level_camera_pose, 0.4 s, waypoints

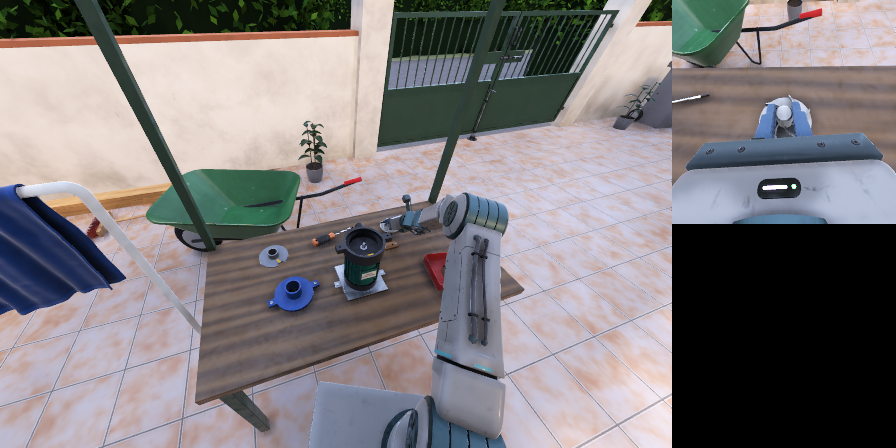R 237 702 794, -30 62 73, 92 -1 39, 22. Base. Head 7 42. Camera 750, 0 67 74, 100 0 0
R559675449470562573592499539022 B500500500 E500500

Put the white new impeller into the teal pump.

R548642428458563565583499555000 E499500
